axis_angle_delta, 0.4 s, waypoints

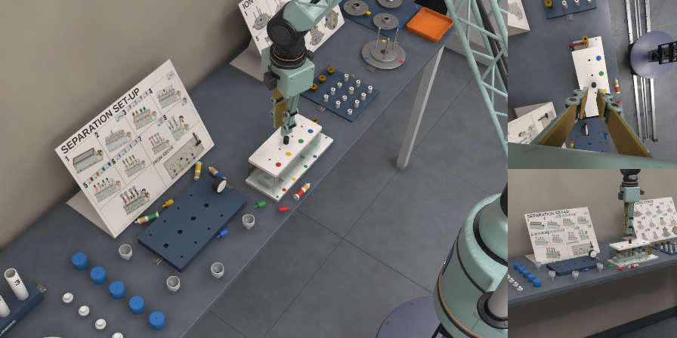R 674 55 192, 1 0 -100, -94 33 -1, 24. Camera 30 1064 1492, 37 -50 -78, -80 -60 1

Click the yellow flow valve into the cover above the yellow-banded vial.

position: 6.9 11.6 1.7; rotation: 0.01 0.01 -1.00 23.2
